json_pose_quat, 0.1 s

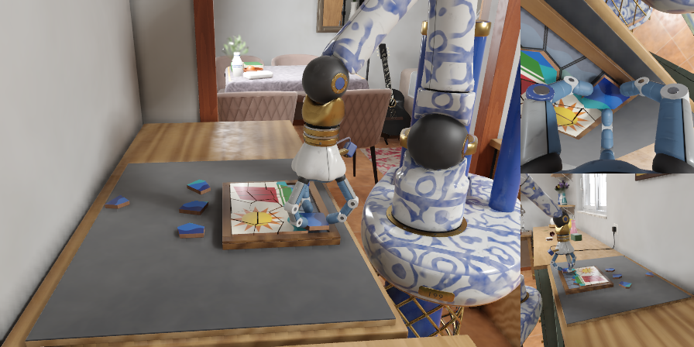R 268 -184 39, 1 -3 -100, 79 61 -1, 44, tips 0 -31 133, 25 14 133, -27 15 133. Base. Camera 941 0 407, -85 -37 -37, -39 92 0
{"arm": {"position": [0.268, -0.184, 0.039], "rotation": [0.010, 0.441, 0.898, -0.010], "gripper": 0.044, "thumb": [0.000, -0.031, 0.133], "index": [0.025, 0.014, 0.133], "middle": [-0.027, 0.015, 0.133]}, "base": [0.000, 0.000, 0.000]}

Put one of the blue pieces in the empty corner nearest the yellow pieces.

{"arm": {"position": [0.268, -0.184, 0.033], "gripper": 0.029, "thumb": [0.000, -0.026, 0.131], "index": [0.017, 0.012, 0.129], "middle": [-0.018, 0.010, 0.129]}}
